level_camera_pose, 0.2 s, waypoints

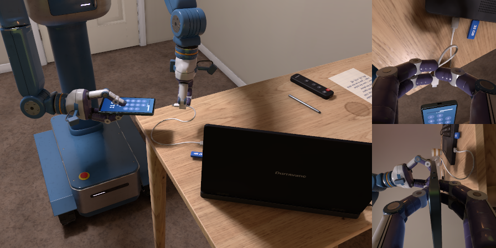R -166 606 813, 100 1 -1, -1 100 -1, 3, tips 0 -9 145, 12 11 146, -12 11 146. L 9 608 822, -3 99 -16, -10 -16 -98, 0, tips 0 10 130, 12 -3 131, -12 -9 132. Camera 705, 2 63 77, 100 -3 0
R459652453600501499499600499003t500500500i500500500m500500500 L502652456497599484490484402000t500500500i500500500m500500500

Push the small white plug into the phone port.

R458651453600501499499600499000t500521489i500481490m500480490 L499652455497599484497484401000t500484489i500513491m500515491
